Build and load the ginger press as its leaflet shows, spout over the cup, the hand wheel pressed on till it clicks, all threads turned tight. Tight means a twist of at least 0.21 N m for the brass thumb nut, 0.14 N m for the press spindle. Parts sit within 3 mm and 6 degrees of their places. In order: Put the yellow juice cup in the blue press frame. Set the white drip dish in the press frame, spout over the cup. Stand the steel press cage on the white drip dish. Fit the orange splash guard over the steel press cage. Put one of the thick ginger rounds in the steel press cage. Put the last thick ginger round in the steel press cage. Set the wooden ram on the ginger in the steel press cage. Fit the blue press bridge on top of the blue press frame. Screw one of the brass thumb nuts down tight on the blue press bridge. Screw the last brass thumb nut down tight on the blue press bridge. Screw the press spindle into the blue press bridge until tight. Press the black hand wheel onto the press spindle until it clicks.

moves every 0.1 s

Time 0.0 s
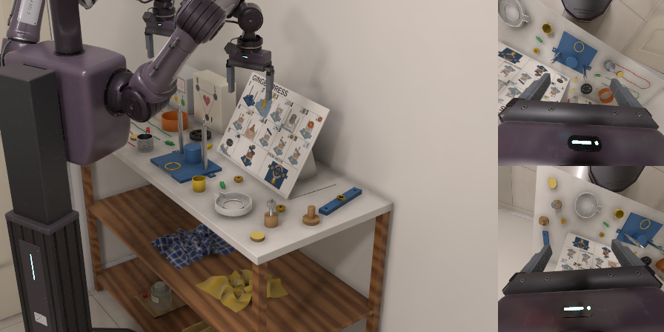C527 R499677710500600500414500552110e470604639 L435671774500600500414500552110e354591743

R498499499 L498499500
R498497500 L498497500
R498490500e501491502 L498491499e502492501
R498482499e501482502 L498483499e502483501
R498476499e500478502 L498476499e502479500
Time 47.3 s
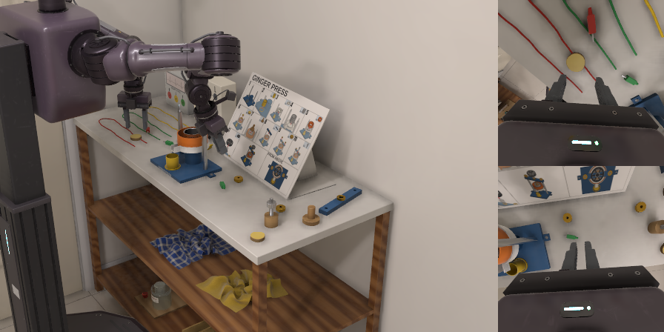C527 R478729731530594517551500414014e481631656 L397752831500600500599500483053e336640833

L487511519500500500500e493508500
L495504508
hold
hold
hold
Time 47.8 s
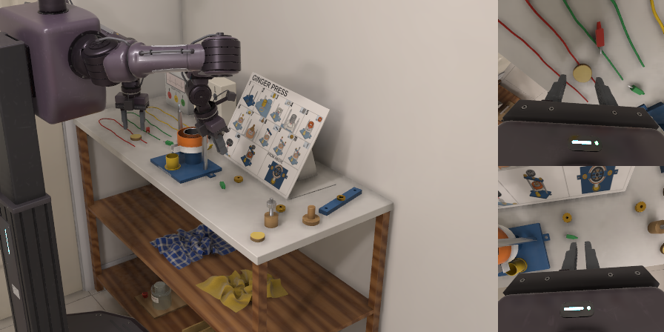C527 R479729731530594517551500414014e481631655 L395755835500600500599500483053e334642833

L499499499
L499499499
L500504499
L502514499
L502519499
L501516500
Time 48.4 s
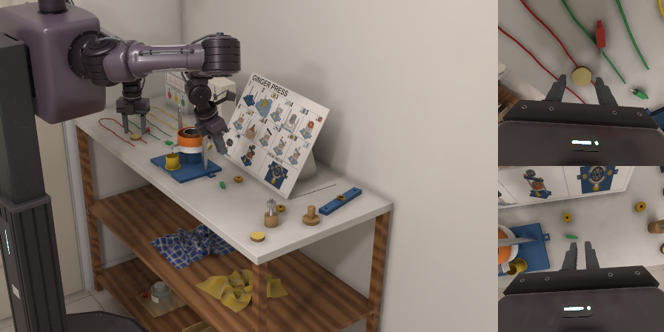C527 R479729731530594517551500414014e481631655 L396760835500600500599500483053e336645833

L501510500
L499504499
hold
hold
L500499499500500500497
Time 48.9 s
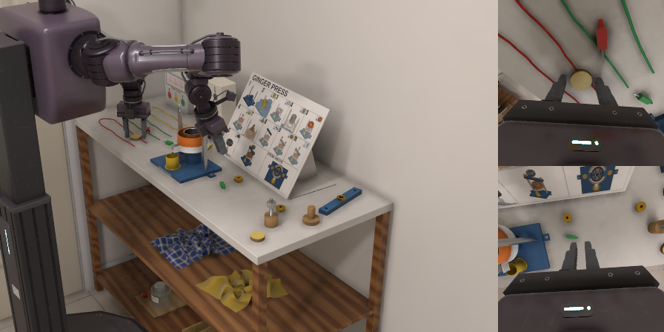C527 R478729731530594517551500414014e481631655 L396763835500600500599500483053e337646833

L500499499500500500496
hold
L499499500500500500497
hold
L499499499500500500497
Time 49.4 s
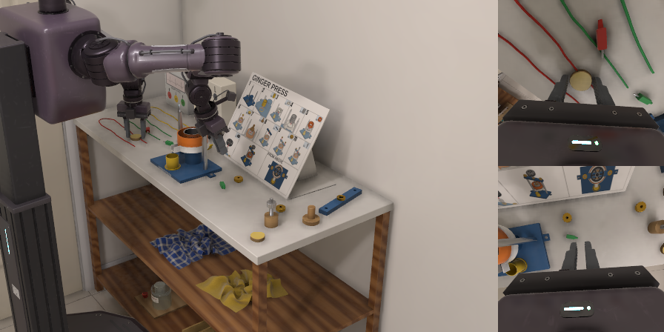C527 R479729731530594517551500414014e481631655 L396763835500600500599500483046e338646833

hold
L500500499500500500497
hold
L500500499500500500497
hold
hold
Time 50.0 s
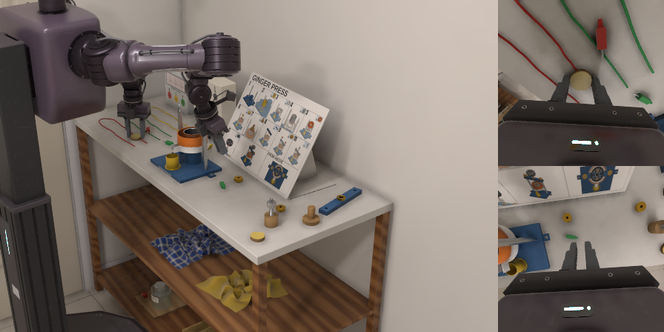C527 R479729731530594517551500414014e481631655 L396763835500600500599500483040e338646833

L499500500500500499496
L499500500500500499509
hold
L499500499
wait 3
L500485497
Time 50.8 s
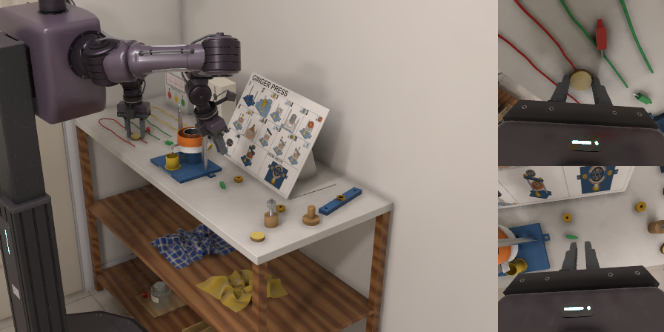C527 R479729731530594517551500414014e481631655 L396763835500600500599500483040e337646833

L502470493
L509463481
L515463469e510486501
Re500499502 L519467462e519486500
L522472459
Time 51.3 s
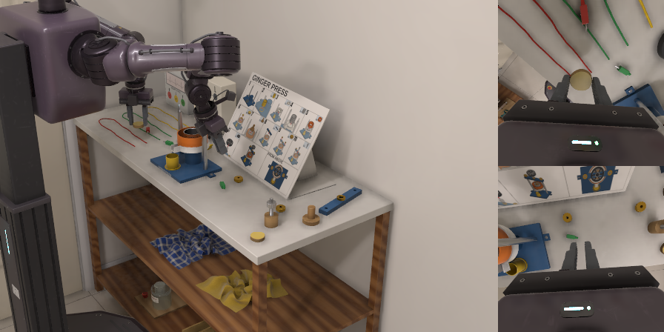C527 R478729731530594517551500414014e481631656 L401746825501600500599499483040e338639833

L523475458500500501500
L523475458
L523477457
L525478457
L527479458e542485487
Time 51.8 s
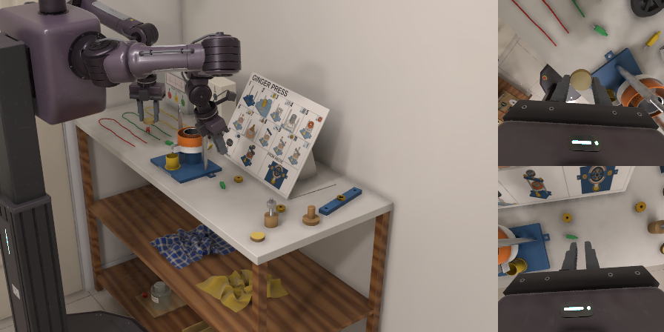C527 R479729731530594517551500414014e481631656 L416732800500600500599500483040e355635831

L530481460e544480483
L536485465e545485479
Re501504501 L541491471e545487474
L546499482e543493472
L548505492e539504472
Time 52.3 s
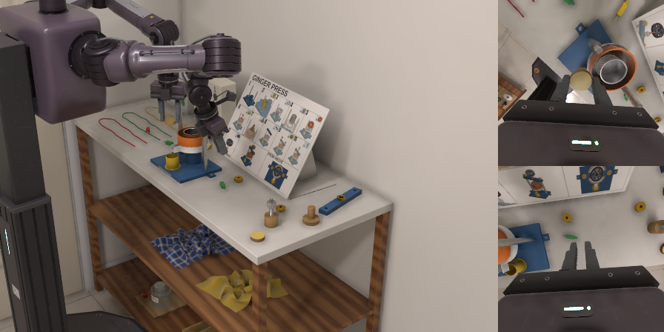C527 R479729731530594517551500414014e481631655 L434725783500600500599501483040e379627818

L542507497e532509475
L532506499e524507479
L517503500
hold
hold
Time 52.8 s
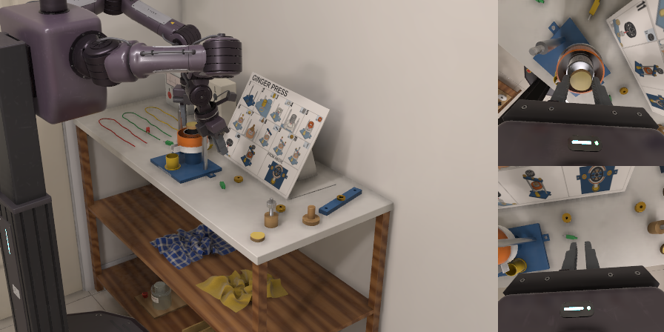C527 R479729731530594518551500414014e481631655 L452729782500600500599500483040e389630809

hold
hold
hold
L499500500
hold
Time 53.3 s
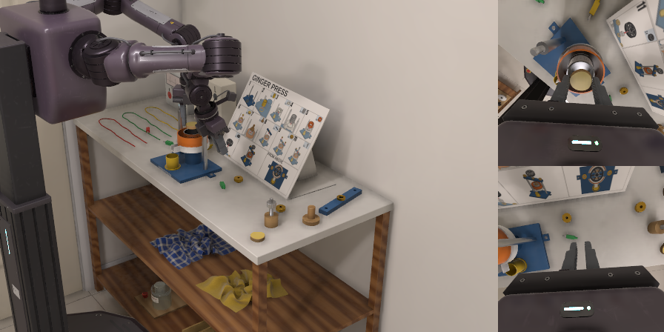C527 R479729731530594518551500414014e481631655 L452729782500600500599500483040e389630809

L498503501
L498508502
L498511502
L498510501
L498506500500500500510
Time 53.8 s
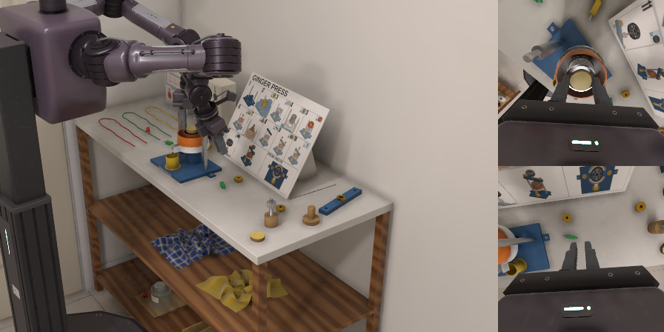C527 R479729731530594518551500414014e481631655 L452733782500600500599500483040e390632809

L498502499500501500508
hold
hold
R500503491500507500539 L498490501
R504510475500519501500 L497475503
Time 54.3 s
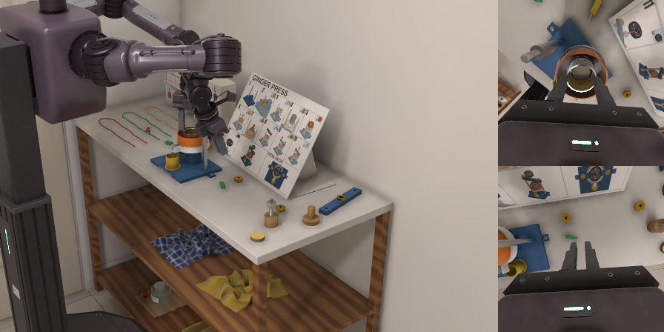C527 R479730729530594516548500412014e481632655 L452732782500600500598500482048e390632809

R507516461499530501500 L493463509
R508520452499536502500 L488458516
R508522448500538502500 L481462526e476476514
R508522448500540502500e494509481 L476471535e471473514
R509521449500541501500e493507482 L473481541e468478515
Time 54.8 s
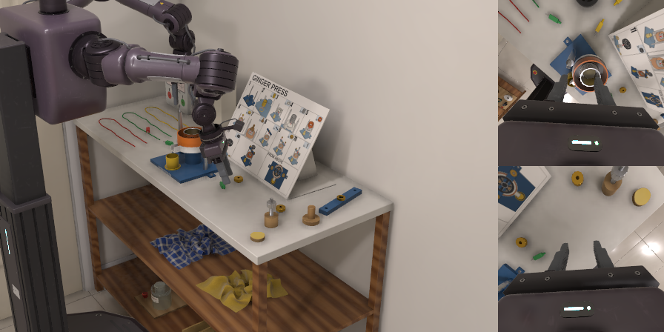C527 R483740706531595497490500400045e478638645 L446714791500600500598500482048e378619816

R510521450500541501500e490512477 L472488544e469488515
R513520450501541502500 L472498544
R517518451501542502500 L473508543
R523514454502543501500 L474514543
R530509460502542501500 L475518543
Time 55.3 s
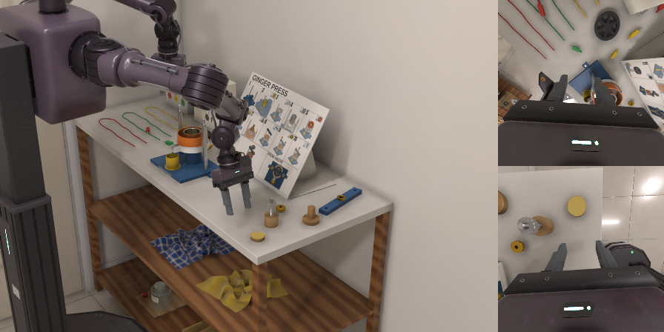C527 R493751676515596478417500445053e471642632 L430713818500600500598500482048e361617825

R532505467502538501500 L475520543
R530502475501532500500 L475520543
R520501483501521500500 L476519543
L476519542
R500499499500501499500 L478517538e489517506
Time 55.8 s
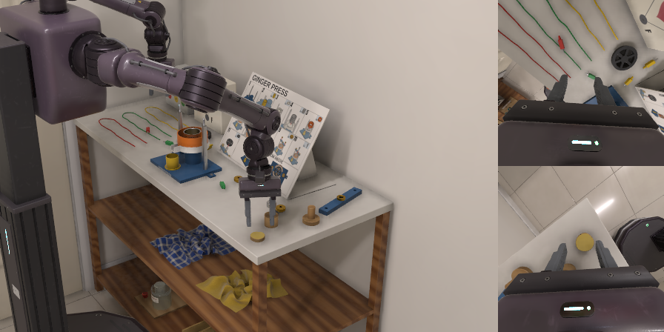C527 R506754664502597476400500491053e470643631 L418725841500600500598500482048e351624830

L481514532e490521506
R499499500500500500500 L486510522
L494504509
hold
hold
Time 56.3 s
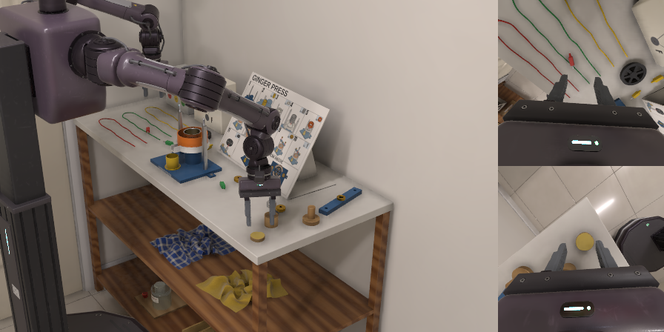C527 R506753664502597476400500491053e471643631 L412729851500600500598500482048e347629832

hold
hold
hold
hold
R495509499
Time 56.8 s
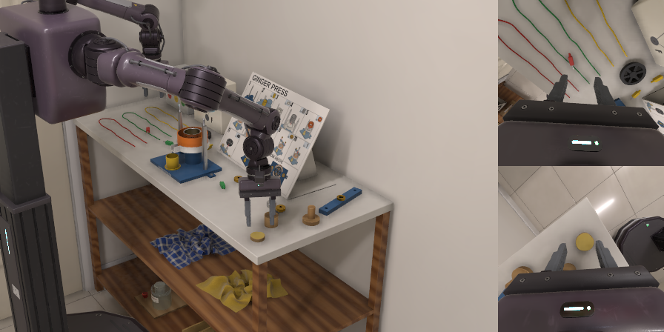C527 R506753664502597476400500491053e471643631 L413729851500600500598500482048e347629831

R492519497499500500500
R494521497
R497516500
R499509500
R499502500
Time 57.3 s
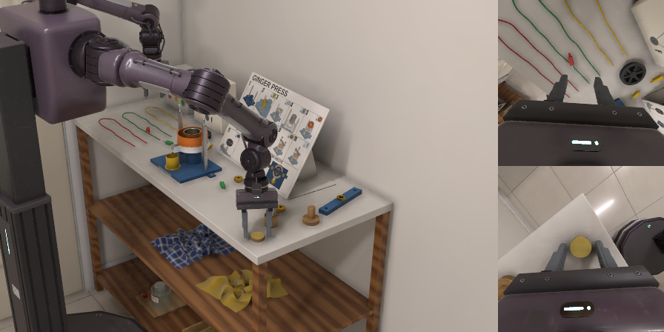C527 R504763664502597475400500491053e472646634 L413729851500600500598500482048e347629831

hold
R498498500500500500497
R499499500500500500496
hold
hold
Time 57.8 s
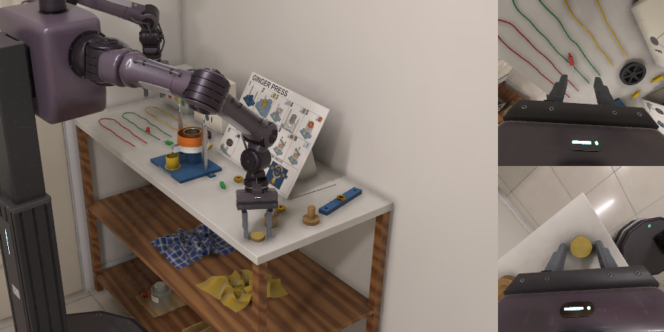C527 R504763664502597475400500491049e473646634 L413729851500600500598500482048e347629831

hold
R498499499500500500497
hold
R499499500500500500497
hold
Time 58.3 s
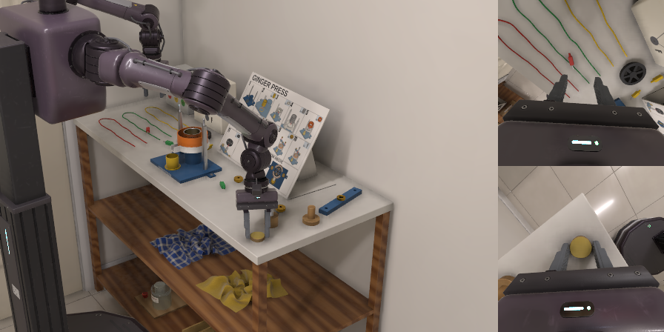C527 R504763664502597475400500491043e472646634 L413729851500600500598500482048e347629831

R499499500500500500497
hold
hold
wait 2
R498484502
R496470507500498499500
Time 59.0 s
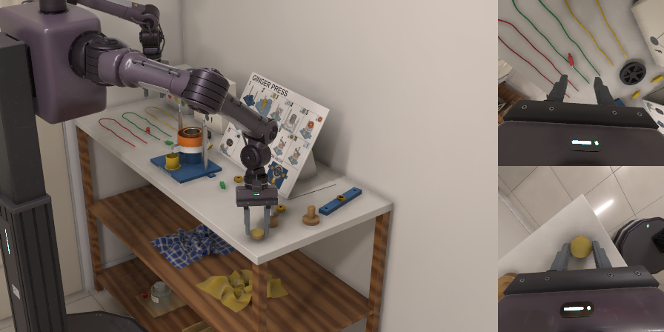C527 R504758665502597475400500490041e472645633 L413729851500600500598500482048e347629831

R490465519500494499500
R484466531500490500500
R481469539500487500500
R480473543500486500500
R479476544500485501500
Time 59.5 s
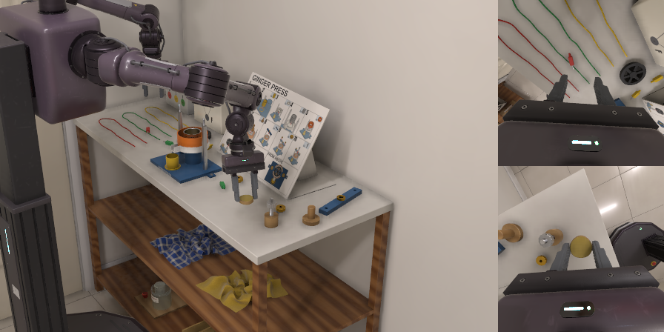C527 R495742684508597477405501469041e473642635 L413729851500600500598500482048e347629831

R479477544500485501500e516487534 Le502501500
R479477544500484500500e516479539
R479476544500483500500e514476543
R479477544499483500500e511475546
R479477545500483500500e507471549
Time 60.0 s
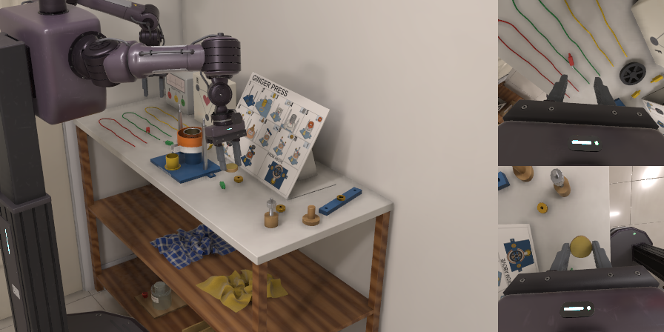C527 R484729709515597480420500440041e480631655 L412729851500600500598500482048e347630832

R479478544500482500500e503471546
R480477545500481500500e498471547
R479479545500481501500e493470548
R479480545500480501500e490475544
R479480545500479500500e488481541
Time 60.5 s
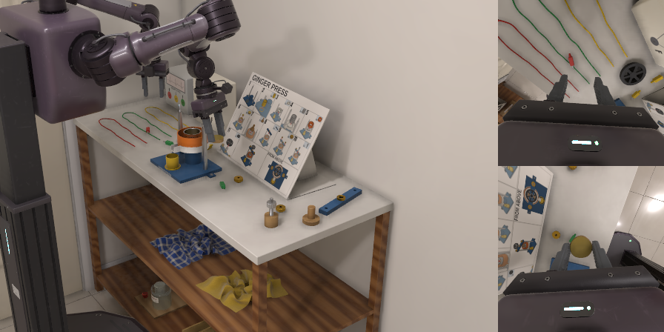C527 R473718734521597486447499415041e478615680 L412729851500600500598500482048e347629832

R479481546501479500500e483479541
R479481546501479500500e481479538
R478482545500479500500e482487536
R478484546500478501500e482492534
R479487547501478501500
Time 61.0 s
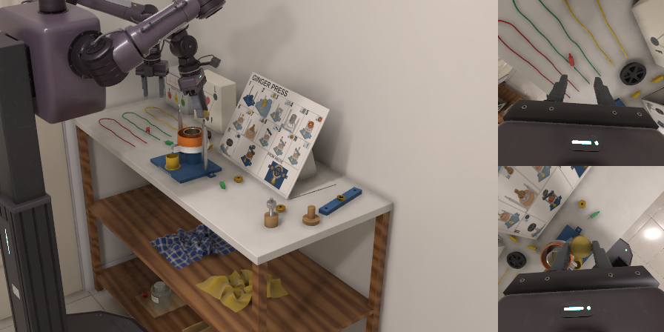C527 R463709758524597494481499402041e469606701 L412729851500600500598500482048e347629832

R478494547501478500500
R479505544500478500500
R482521537500481500500
R487535528501486500500
R492539516501492500500
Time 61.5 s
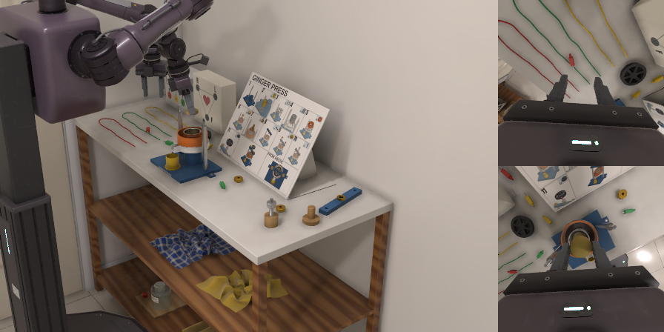C527 R452718782524597504520499402041e460611718 L412729852500600500598500482048e347629832

R497535506501496500500
R499526500
R500517498
R500508498
L499499499
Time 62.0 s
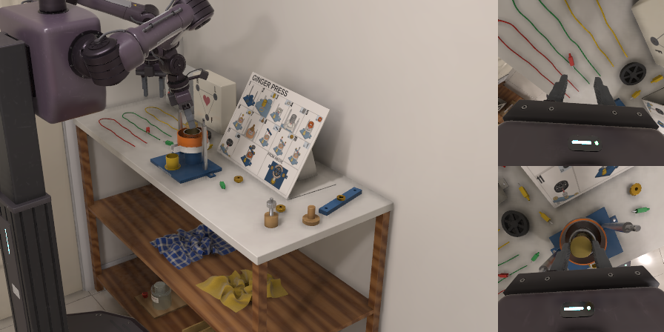C527 R452729783524597505522499402041e459619723 L412729851500600500598500482048e347629832

R500500498
hold
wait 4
R500499497
hold
hold
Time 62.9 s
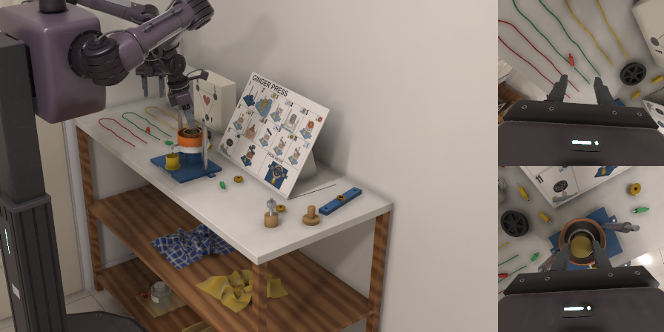C527 R452729782524597505522500402041e460619723 L412729851500600500598500482048e347629832

hold
R501504498
R501509498
R500510498
R500507498500500500507
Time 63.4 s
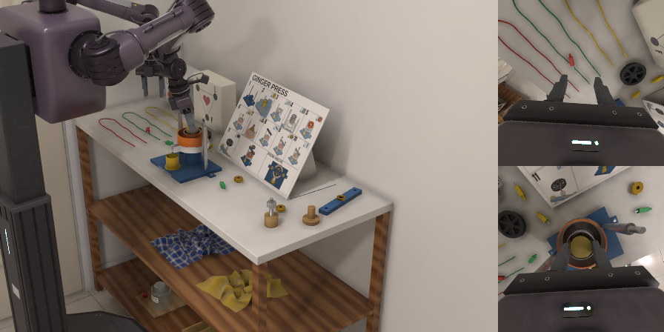C527 R452733782524597505522499402041e460621723 L412729852500600500598500482048e347629832

hold
hold
hold
hold
hold
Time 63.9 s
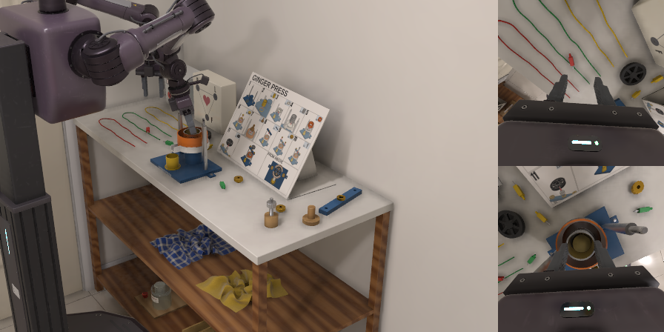C527 R452733782524597505522499402048e460622723 L412729851500600500598500482048e347629832

R500497499500500500497
R501483498
R502467496
R508457490
R514456484
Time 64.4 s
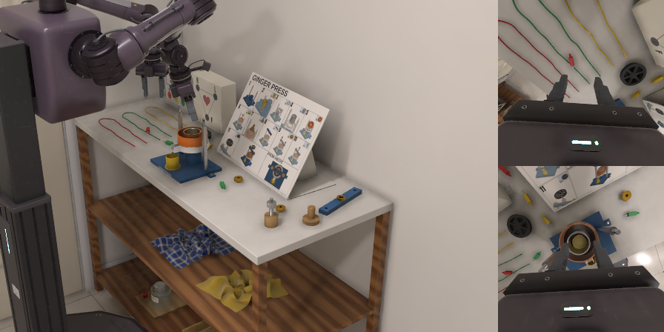C527 R455718780524597505522499402045e462615718 L412729852500600500598500482048e347629832

R523464476500500500497e512476468
R530475469e515482464
R535488465e517491463
R537499464500500500500e517498463
R537507463e516503465
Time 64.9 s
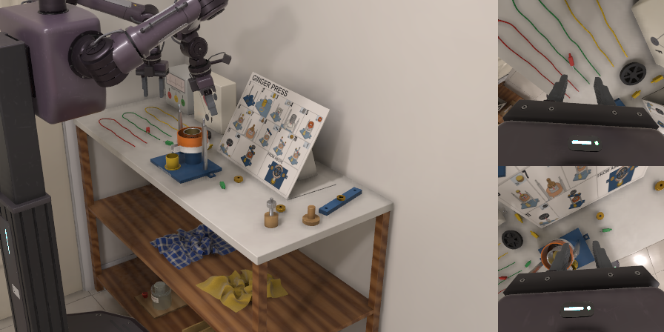C527 R472710763524597505522500402042e470606698 L412729851500600500598500482048e347630832

R536510464e518511464
R536513464500500500500e519519462
R536514464e519527460
R536514463e516532459
R535514464e510526461
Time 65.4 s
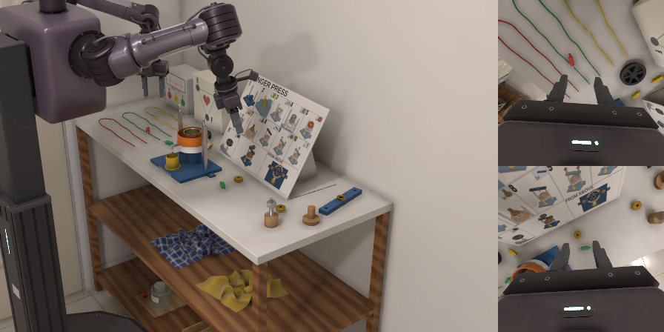C527 R492718743523597505522500402042e479617675 L412729851500600500598500482048e347629832

R535515464e506524463
R535514465e503522466
R534514464e500522468
R534515464e498519472
R534515464e497520475
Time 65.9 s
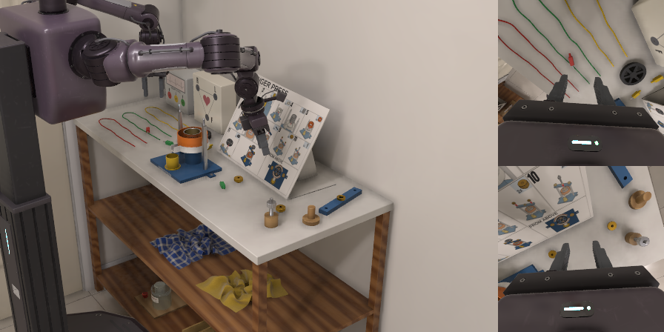C527 R512727723523597505522500402042e480629655 L412729851500600500598500482048e347630832

R533515464
R533516464
R533516465
R532516464
R531517464e498513492
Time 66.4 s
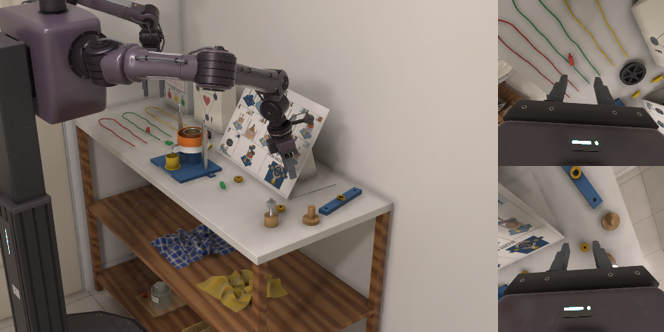C527 R531736703523597505522500402042e477636644 L413729851500600500598500482048e347629832

R532517464e499511496
R530517465
R526513470
R520510477
R510505487
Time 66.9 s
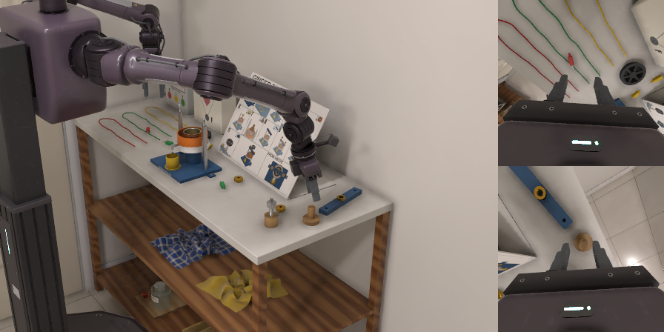C527 R545744687523597505522500402042e477640642 L413729851500600500598500482048e347629832

hold
hold
hold
hold
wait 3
R498498502
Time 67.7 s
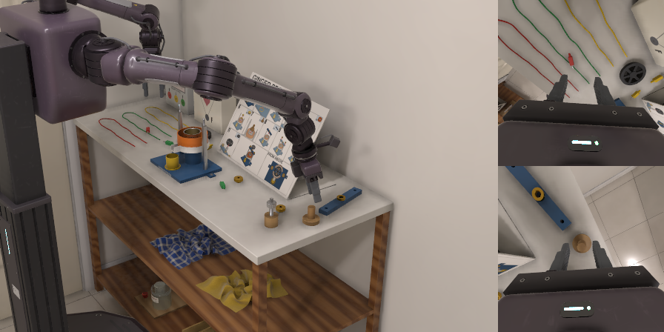C527 R545744687524597505522500402042e477640642 L413729851500600500598500482048e347629832

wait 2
R498499500
hold
R498500499
R495510498
R493521496
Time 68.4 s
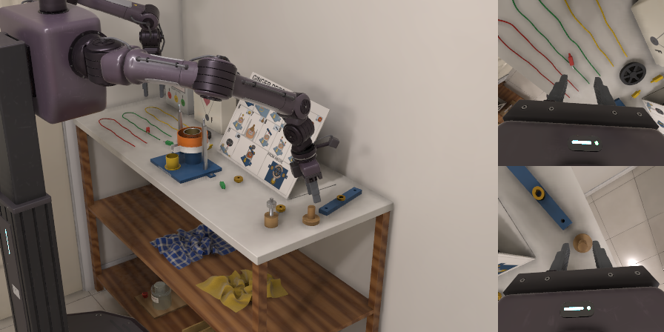C527 R544746687524597505522500402042e477641643 L413729851500600500598500482048e347629832

R494525497
R497522499
R499513500501499500500
hold
R498498500500500500500
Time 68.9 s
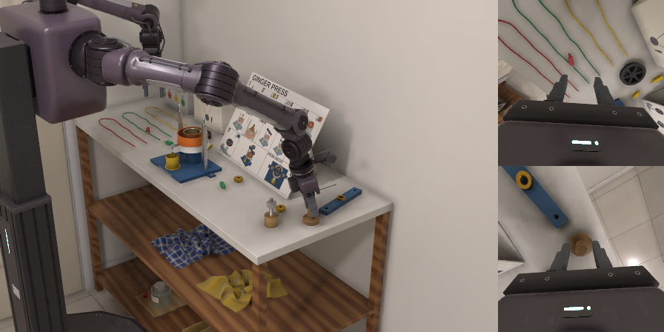C527 R543756687523597506523501403042e478645645 L413729851500600500598500482048e347629832

R497498500500500500460
hold
hold
hold
hold
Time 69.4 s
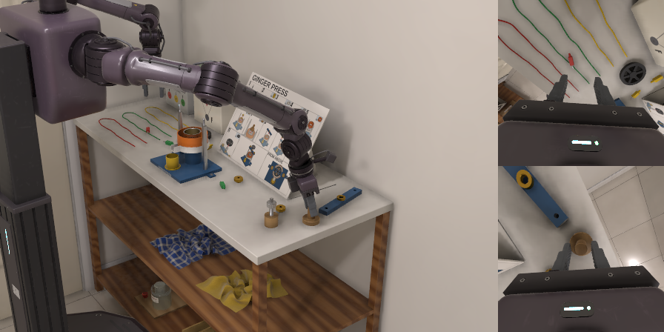C527 R543756687523597506523501403029e478645645 L413729851500600500598500482048e347629832

hold
hold
hold
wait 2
R497483501
R494468505
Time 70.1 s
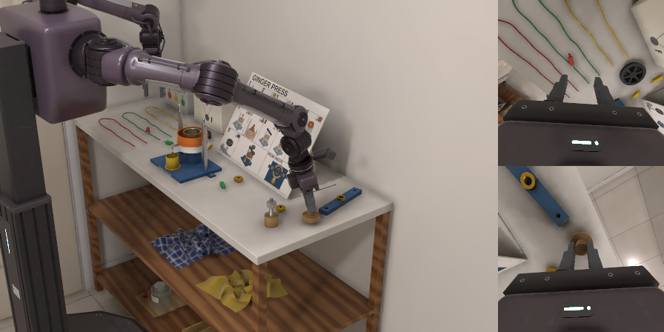C527 R543751687523597506523501403021e477644643 L413729851500600500598500482048e347629832

R484462514
R473464524
R468467531e500489501
R465471534e503489507
R464475534
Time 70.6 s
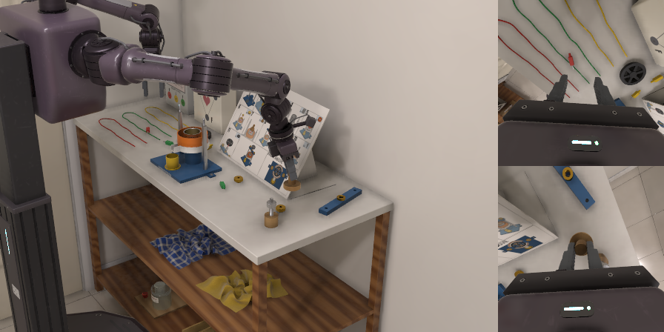C527 R528734702524597506523500403021e475637639 L412729851500600500598500482048e347629832

R464476534
R464475535
R463476535
R464477535
R464478536e509487530
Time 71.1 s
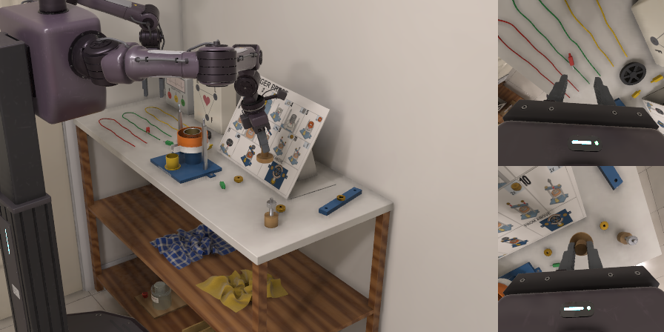C527 R508721722524597506523501403021e478634646 L412729851500600500598500482048e347629832

R464478536
R464478536e507483538
R463479536e503473542
R463480536e499469545
R464480536e495470546
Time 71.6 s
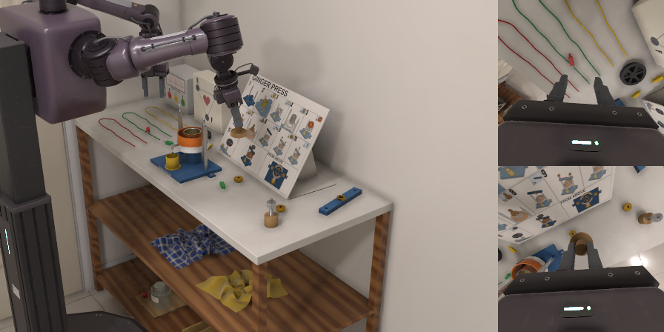C527 R489710742524597506523500403021e480621666 L412729851500600500598500482048e347629832

R464480536e490470547
R464481536e486472547
R464482536e481472546
R464484536e480479545
R463487537e478485545
